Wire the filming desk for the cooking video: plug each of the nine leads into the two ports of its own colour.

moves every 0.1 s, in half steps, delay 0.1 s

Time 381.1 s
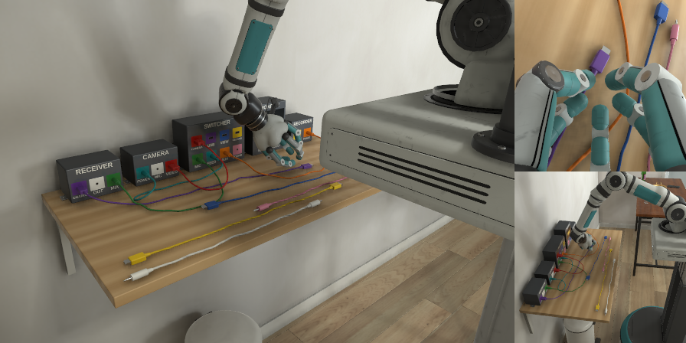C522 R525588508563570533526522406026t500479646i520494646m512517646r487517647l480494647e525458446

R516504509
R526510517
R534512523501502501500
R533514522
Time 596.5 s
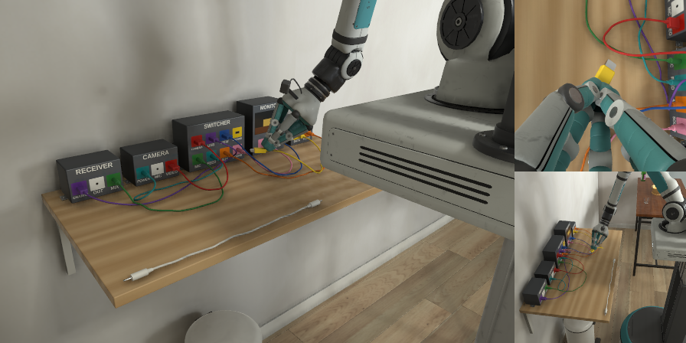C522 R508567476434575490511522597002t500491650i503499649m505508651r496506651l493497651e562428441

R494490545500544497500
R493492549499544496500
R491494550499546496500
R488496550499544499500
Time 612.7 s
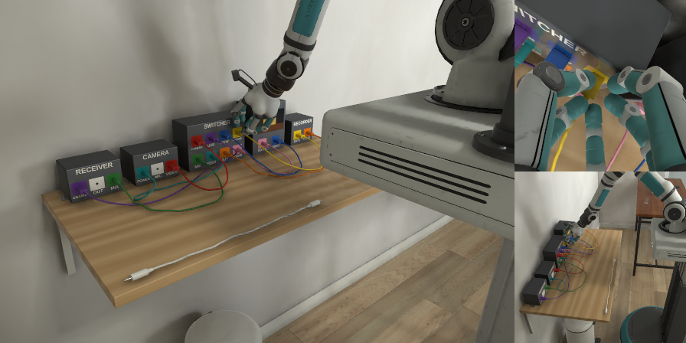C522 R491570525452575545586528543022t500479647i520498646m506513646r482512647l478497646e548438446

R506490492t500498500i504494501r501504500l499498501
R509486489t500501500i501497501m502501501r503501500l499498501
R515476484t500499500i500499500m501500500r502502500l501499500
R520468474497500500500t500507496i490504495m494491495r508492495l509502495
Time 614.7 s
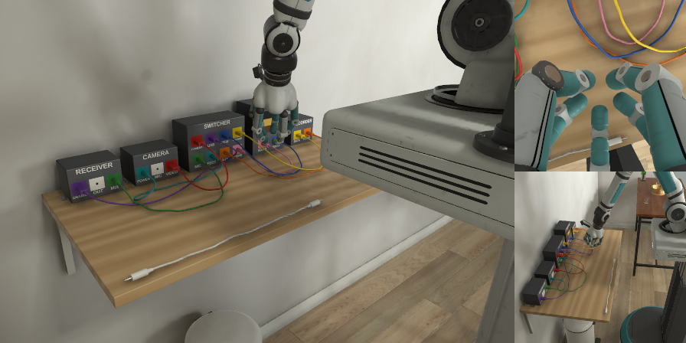C522 R510565481498593536586520453027t500479646i521494647m513517646r487517647l479494647e549420420

R521522433504542483500
R522526432507540483500
R522526435511538482500
R522528440515534481500
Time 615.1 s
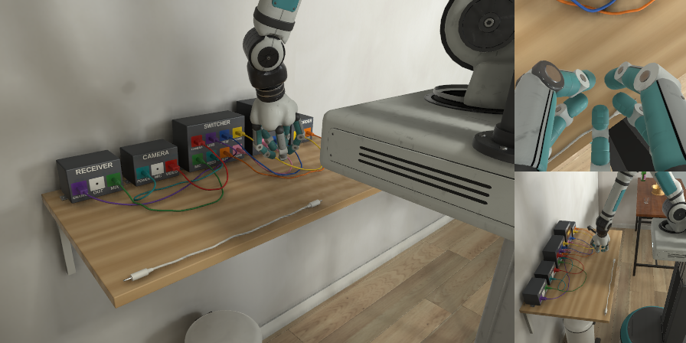C522 R515570466520591535569512429026t500479646i520493647m512517646r488517647l480494647e541423416

R522530440520530480500
R522534440524528479500
R523538445528524480500
R524540452528520480500
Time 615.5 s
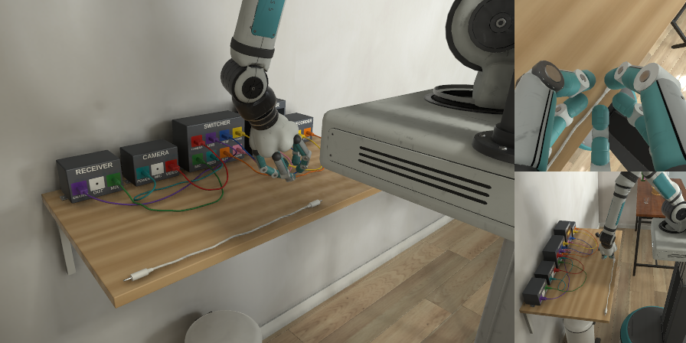C522 R520577453542581541553515417026t500479646i520493646m512517646r488517647l480494647e526431413

R520538466521514484500
R517532480513508488500
R513522488507504493500
R510514494502502496500
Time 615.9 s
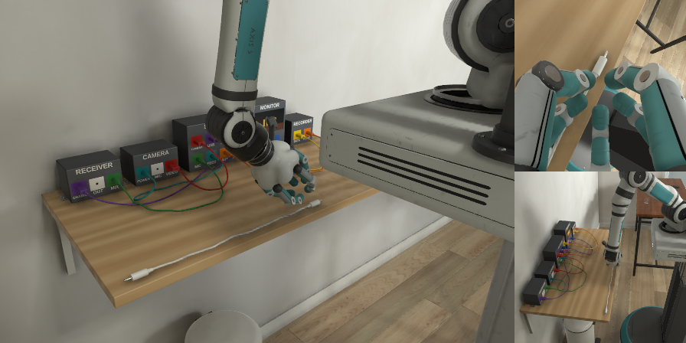C522 R524585446556567549546523414026t500479646i520493646m512517646r488517647l480494647e512443409

hold
hold
hold
R508502506
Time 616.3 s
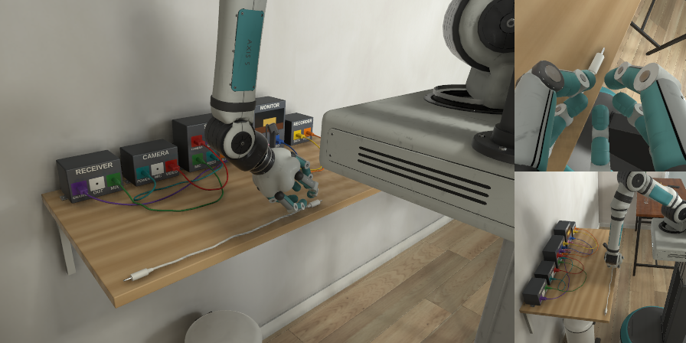C522 R525587445558566549546523414026t500479646i520493646m512517646r488517647l480494647e510446409

R512506513
R519510521
R523514525
R524516524
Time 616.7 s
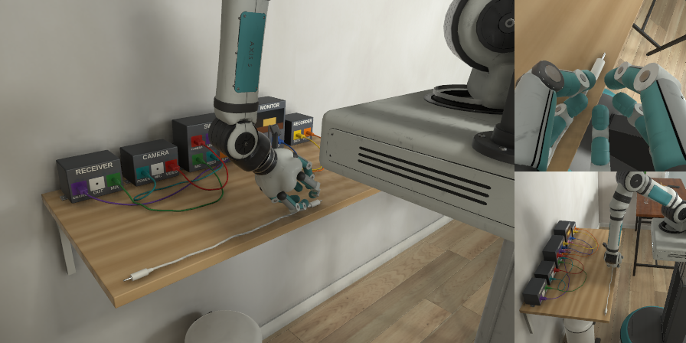C522 R527588448558566548546523414026t500479646i520493646m512517646r488517647l480494647e510447411

R521516521
R513516512
R507516505
R504512502
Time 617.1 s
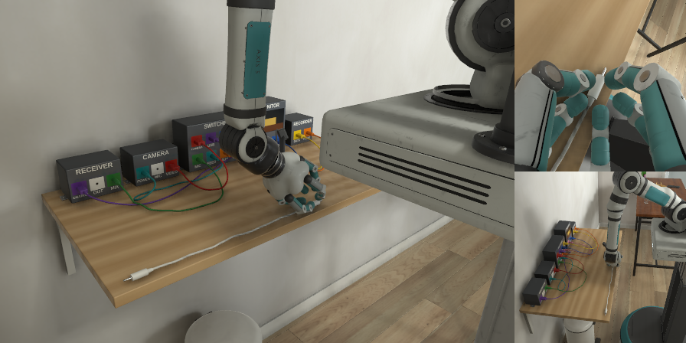C522 R531592452558566548546523414026t500479646i520493646m512517646r488517647l480494647e510450416

R503506500t500501500i499501500r501498500l502500500
R503506500t500504500i496502500m498497500r502496500l504501500
R504508502r502496500
R504508502t500504500i495502500m497497500r501496500l503502500
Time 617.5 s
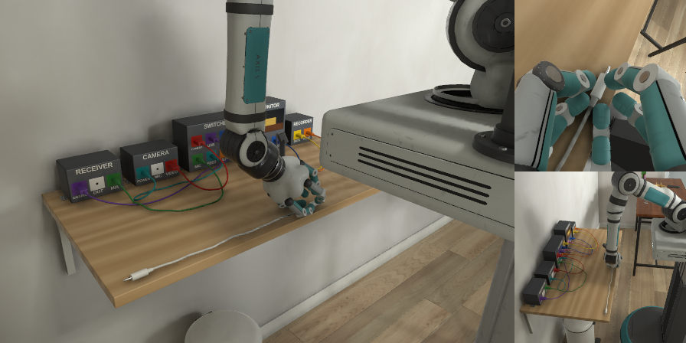C522 R531594452557566548546523414023t500480646i519494647m512516646r490516646l483493646e509452417

Rt500504501i495501500m497496501r501496501l503502501
R506506500t500504500i495501500m497496500r500496501l502502501
R506506500t500505500i495502500m497496500r500496501l502503501
R506506500t500506499i495502499m496495499r501495500l503503500
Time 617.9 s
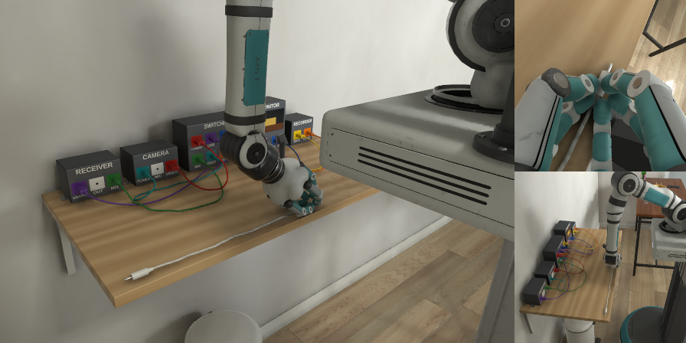C522 R531595453557566548546523414013t500485647i514495647m509512647r495511646l489494646e508453417

R506506500i495502499m496495499r501495500l503504500
Rt500506499i494502500m495495499r501494502l504504500
Rt500507499i494502501m494494500r502493502l505505502
Rt500508499i492503501m492492500r502491500l506505502
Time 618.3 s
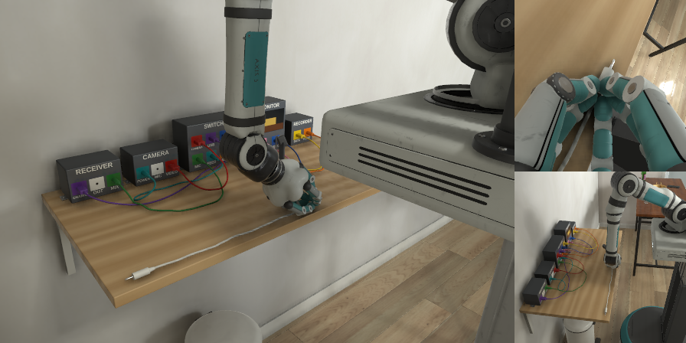C522 R530595452557566549546523414009t500487648i510496648m509510649r497509648l492494647e508453417

Rt500510498i491503499m491491498r502491498l507506500
R507506502t500512497i491503497m489490495l507505497
R507506502t500514496i494503497m490491495r500493497l505505497
R506502500t500516491i485506492m486485491r506486493l512507493
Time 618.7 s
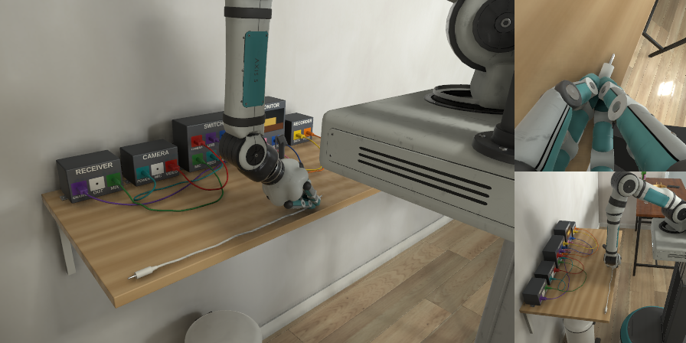C522 R530595452558566549546524414007t500487651i508497651m510509653r499508650l494495650e508453417

R506496500t500516491l513507493
R506488500
R506482500t500515492i484506492m485485491r507487493
R506476500t500516492i483506491m485484490r508485492l515505492
